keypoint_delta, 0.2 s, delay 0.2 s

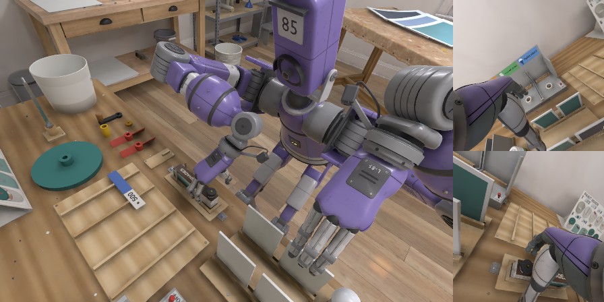R -7 569 402, 0 100 0, -87 0 -49, 84, tips 5 -14 119, 24 84 125, 6 84 125, -10 40 65. L 163 333 180, 0 100 0, 69 0 72, 96, tips 15 12 123, 21 -106 124, 4 -106 125, -13 -107 122. Base. Camera 632, 5 71 71, 100 -7 0

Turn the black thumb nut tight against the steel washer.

R500496499479499489520499512t510524505i500500500m500500500 L500500499 B500500500
